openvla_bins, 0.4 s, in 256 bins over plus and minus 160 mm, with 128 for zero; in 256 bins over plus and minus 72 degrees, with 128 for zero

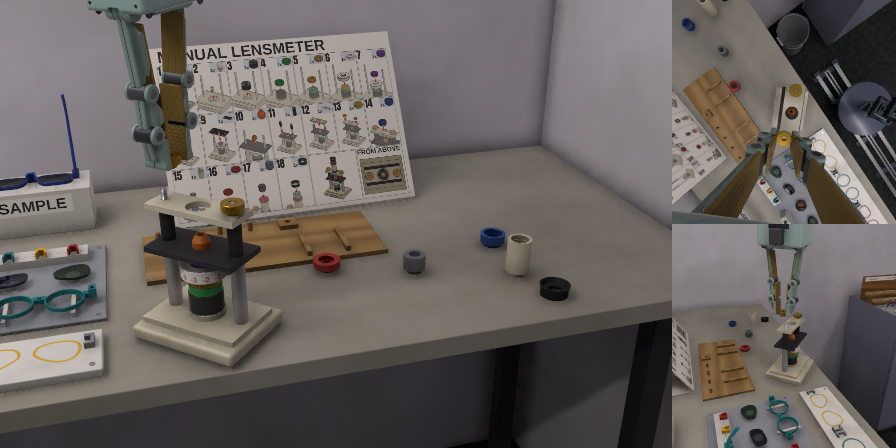R -200 -95 933, 2 90 43, -46 39 -80, 26. Base. Camera 547, -1 -91 -42

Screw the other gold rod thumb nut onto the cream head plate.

123 140 127 128 119 124 0 128 128 128
